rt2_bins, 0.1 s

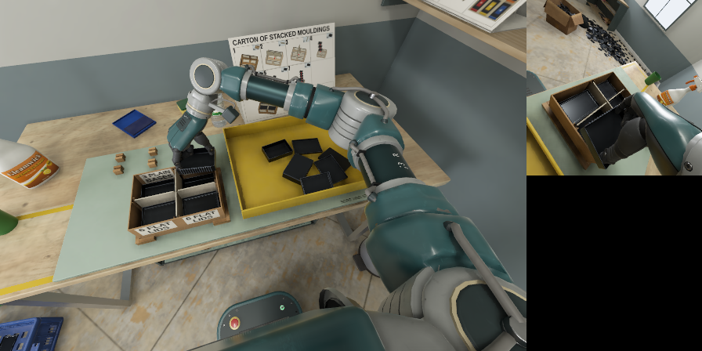R 508 68 143, 0 0 -100, -38 93 0, 55, tips 11 -4 125, 13 90 125, 6 43 74, -10 40 67, -21 39 60. Base. Camera 123 -21 579, 54 -15 -83, -26 -97 0

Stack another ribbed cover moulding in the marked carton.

0 127 130 127 127 130 133 49 128 128 128 128 128 128 128 128 128 128 128 128 128 128 128 128 128 128
